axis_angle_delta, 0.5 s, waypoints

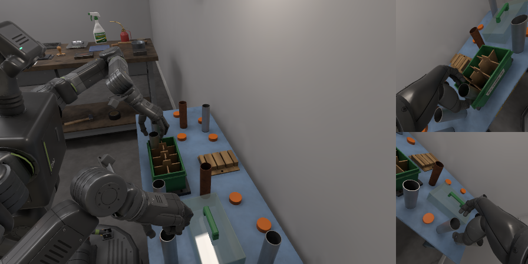R 407 -346 171, 0 0 -100, 98 17 0, 51, tips 15 13 124, 24 80 126, 6 80 125, -10 41 66, -22 39 59. L 419 76 146, 0 1 -100, -92 40 0, 45, tips 15 -17 124, 24 -77 125, 6 -77 125, -10 -40 65, -21 -39 60. Base. Camera 398 -667 659, 21 79 -57, 97 -26 0

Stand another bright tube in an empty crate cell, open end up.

right position: 0.0 0.0 0.0; gripper: 5.2; thumb: 0.0 -0.1 0.0; middle: 0.0 0.0 0.0; ring: 0.0 -0.1 0.0; little: 0.1 0.0 0.0
left position: 2.0 9.0 3.4; rotation: -0.08 -0.05 -1.00 5.1; gripper: 5.1; thumb: 0.0 0.3 0.0; index: -0.1 -0.3 0.0; middle: 0.0 -0.3 0.0; ring: 0.0 0.0 0.0; little: 0.0 0.0 0.0
base: 0.0 0.0 0.0
